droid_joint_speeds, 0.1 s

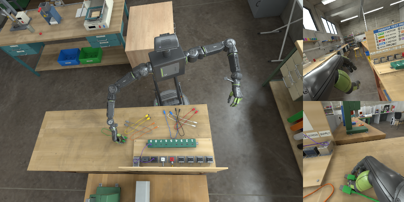R joints 24 75 -50 58 156 -25 -23, 489 -592 14, 40 53 -74, 80 -60 0, 10, tips 16 29 125, 15 64 126, 6 44 74, -10 40 66, -21 40 59. L joints 84 93 -93 108 122 -13 -11, 501 381 228, 43 -45 -78, -88 0 -48, 34, tips 15 -22 124, 24 -71 125, 6 -71 125, -10 -40 66, -21 -39 59. Torso joints 465. Base. Camera 929 -196 1492, -46 -2 -89, 24 96 -15

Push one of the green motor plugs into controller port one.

[-0.12, -0.04, 0.20, -0.01, -0.17, -0.02, 0.09, 0.97, 0.002, 0.016, 0.002, 0.001, -0.029, 0.002, 0.000, 0.000, 0.000, 0.000, 0.000, 0.000, 0.000, 0.000, 0.000, 0.00, 0.00, -0.01, 0.00, 0.01, 0.01, -0.02, 0.64, 0.000, 0.000, 0.000, 0.000, 0.000, 0.000, 0.000, 0.000, 0.000, 0.000, 0.000, 0.000, 0.000, 0.000, 0.000, 0.004, 0.000, 0.000, 0.00]
